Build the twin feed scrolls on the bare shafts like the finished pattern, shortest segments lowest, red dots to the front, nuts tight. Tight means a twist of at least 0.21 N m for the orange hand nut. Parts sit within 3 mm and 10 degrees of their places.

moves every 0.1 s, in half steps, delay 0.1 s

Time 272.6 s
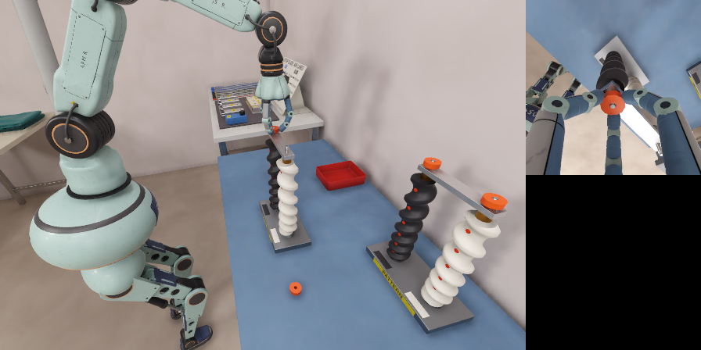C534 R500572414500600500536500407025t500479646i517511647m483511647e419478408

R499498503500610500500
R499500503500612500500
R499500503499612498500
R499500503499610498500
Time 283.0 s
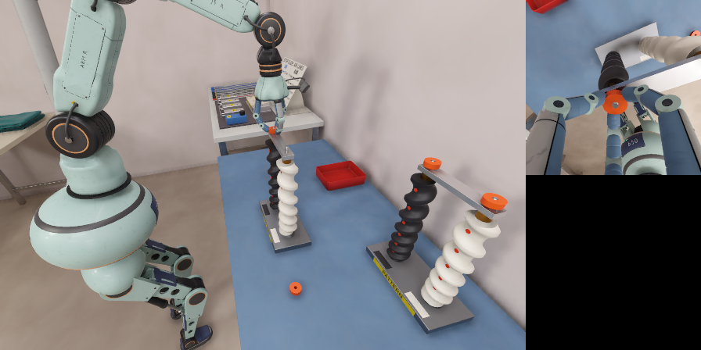C534 R500572415500600500435500424024t500481645i521508646m485509645e418478408

R501498495500510500500
R501498495500510500500t501521489i464494479m524483482
R501498495500512500500t501521489
R501498495500518500500t501521489i463495479m524482482
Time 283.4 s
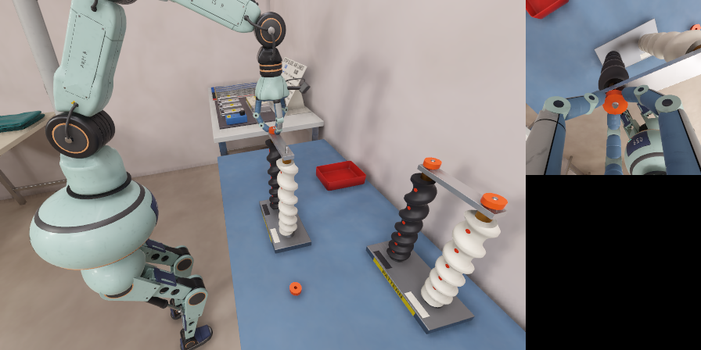C534 R500572415500600500431500428024t500481645i521508646m485509645e418478408

R501498495500524500500t501520489
R501498495500522500500t501520489
R500498496500518500500t502520489
R499500498500498500500t502521489
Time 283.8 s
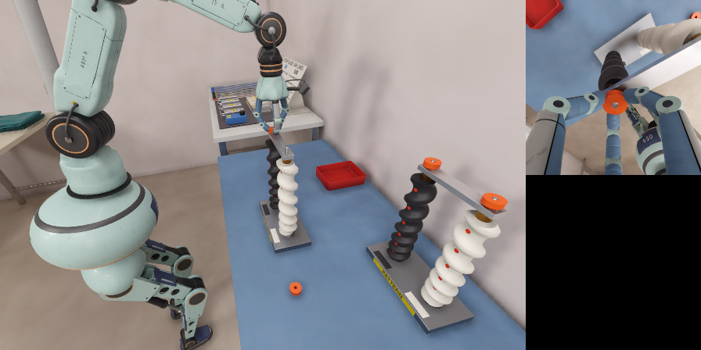C534 R500573415500600500422500438024t500481645i519511646m485509645e419478408

Rt502521489
Rt502520489m525483482
Rt502520489i465491479m525484482
Rt502520489
R499500498500502500500t501516493i474489486m520488488
R499500498500498500500t500505498i490498497m507496497
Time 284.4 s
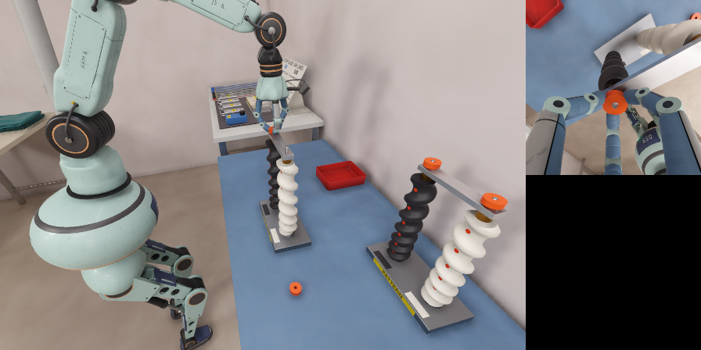C534 R500573415500600500424500435023t500481645i519512646m484508645e418478408

R499498498500494500500t500499500i501501500m499500500
R502498499500492500500t500497500i502502500m497501500
R502500499500492500500t500496500i504503500m496502500
R500500500500494500500t500489500i508505500m489507500
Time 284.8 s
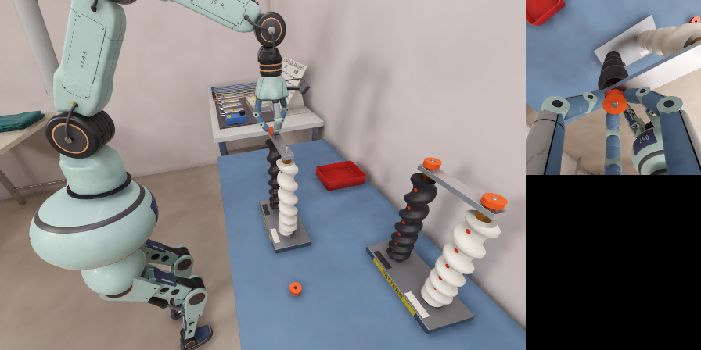C534 R500572415500600500428500431029t500478646i521513646m482509646e418478408

Ri507504500m489508500
Ri504502500m493505500
hold
R500498500
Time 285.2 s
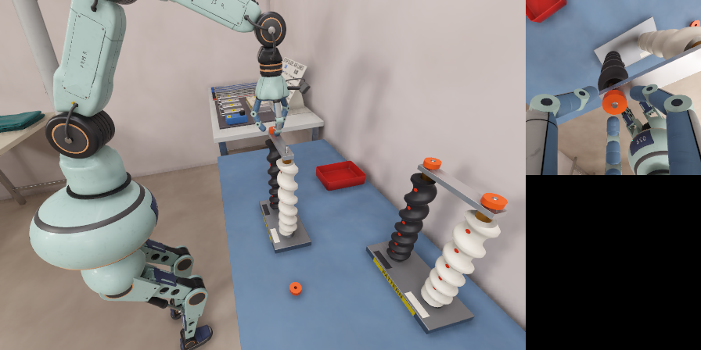C534 R500572415500600500429500430049t500468646i528517646m472516646e418478408

R500486500
R501470497
R502452492500496500500
R503438482500488500500
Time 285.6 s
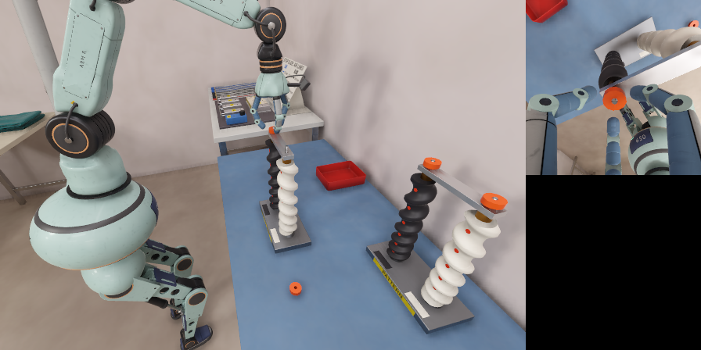C534 R500568415500600500429500429049t500468646i528516646m472516646e417477408

R507430461500476500500
R511434440501464502500
R516450416501452502500
R522472399500446500500
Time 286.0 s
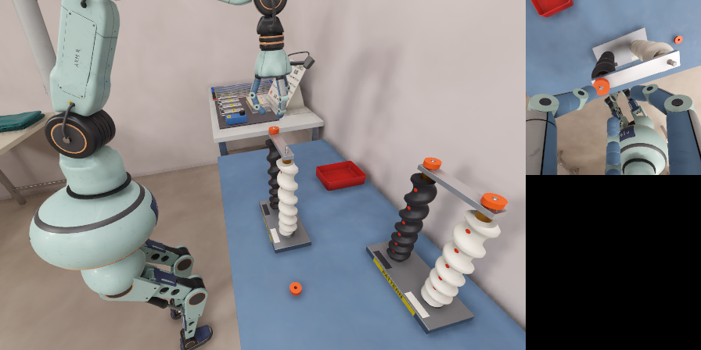C534 R502553405500600501446501416049t500468646i528516646m472516646e416476404

R525500393498444501500
R524524391498442501500
R523546396500442500500
R521560402500442500500
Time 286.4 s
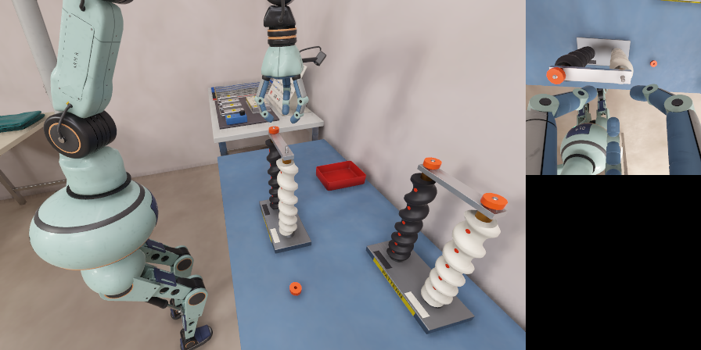C534 R507555381500600501486501401049t500468646i528516646m472516646e422480396

R519572406500442500500
R517580414499444498500
R515588419499444498500
R514592425500442500500
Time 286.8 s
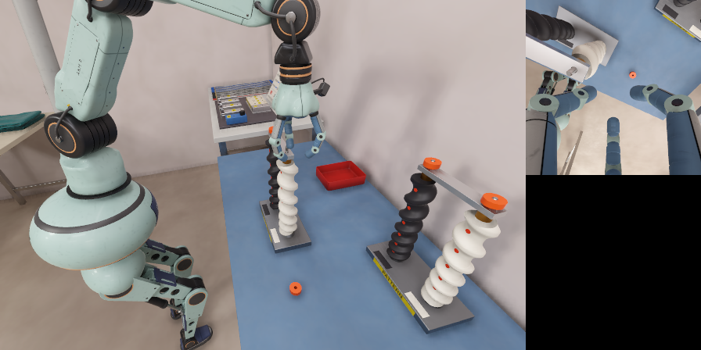C534 R511571361500600501528501404049t500468646i528516646m472516646e431487387

R513596432500442500500
R511602436499442498500
R506604443499444498500
R505606449499444498500
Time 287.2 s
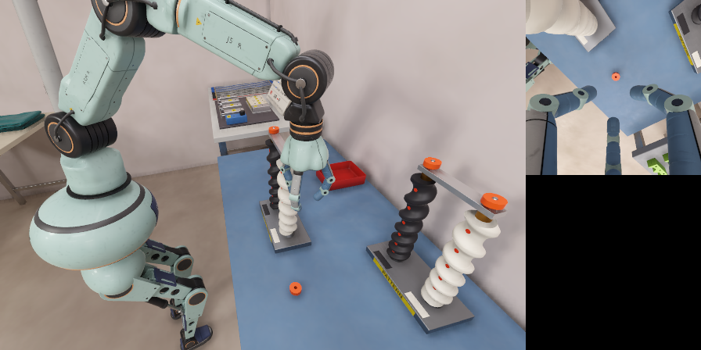C534 R513593346500600501566501425049t500468646i528516646m472516646e440498378

R502608455499444498500
R498612462499442498500
R494614471500442500500
R489614481500444500500
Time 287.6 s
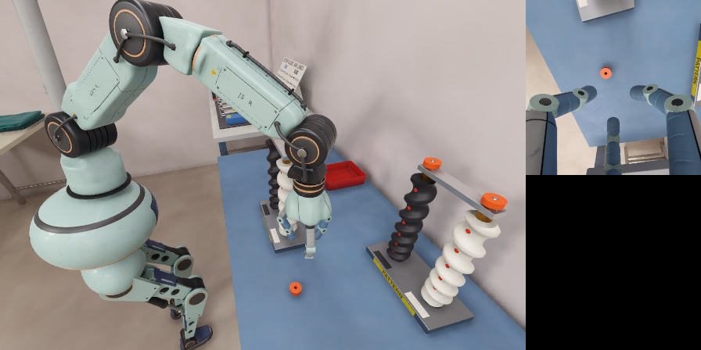C534 R513617337500600501591500459049t500468646i528516646m472516646e447511371

R483612491499446498500
R479604503499448498500
R481580511499458498500
R484558512500470500500
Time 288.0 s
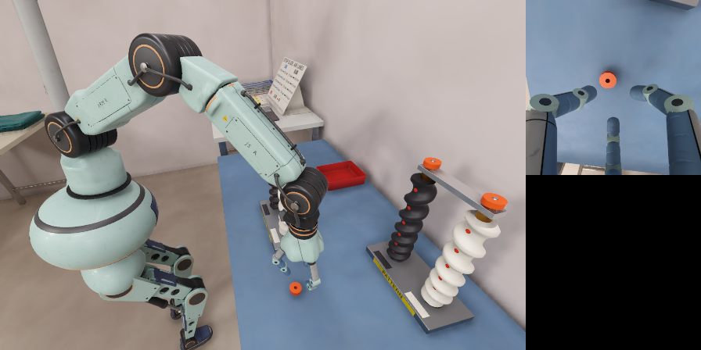C534 R509640336500600500600500497049t500468646i528516646m472516646e452521369

R491530508500484500500
hold
hold
hold
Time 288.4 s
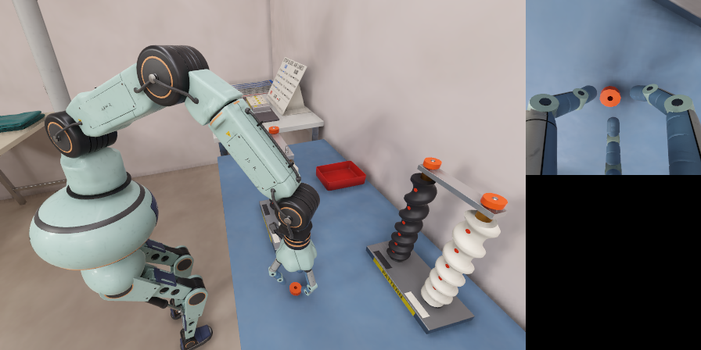C534 R507646337500600500600500508049t500468646i528516646m472516646e452522369

R497504495500496500500
R494510490500490500500
R495518491500490500500
R499524494t500503500i496497500m504498500
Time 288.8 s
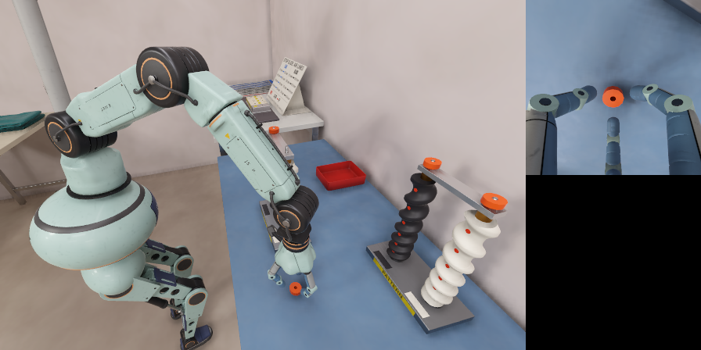C534 R506648336500600500599500513049t500468646i528516646m472516646e452524368

R500524496500498500500
R499520498
Rt500503501i496498500m504498500
R500504500t500503500i496498500
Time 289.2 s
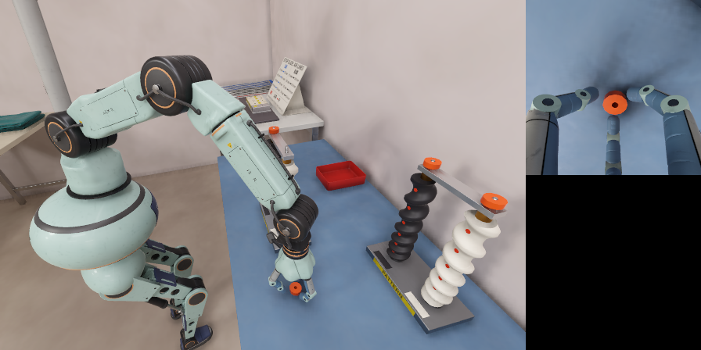C534 R506652335500600500599500514040t500471646i524514646m476514646e453527367

Rt500504500i496498500m503498500
Rt500505500i496498500m503498500
Ri496498500m503498500
Rt500504500i496497500m504498500
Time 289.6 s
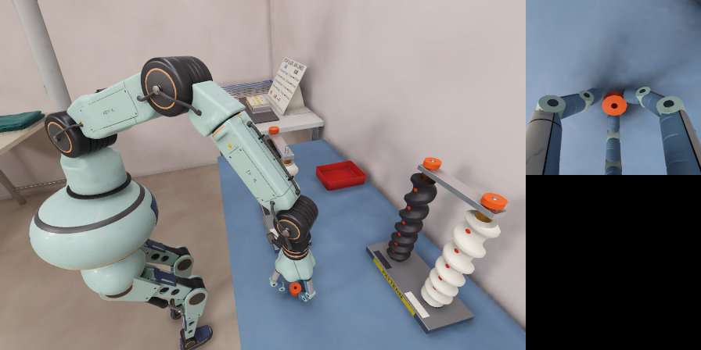C534 R506652335500600500599500514031t500476646i519511647m479512646e453527367

Rt500504500i496497500
Rt500500501i499499500m500501500
Rt500503499i495497498m504498498
Rt500506497i491495495m508495496
R500498500t500507497i490495495m510494496
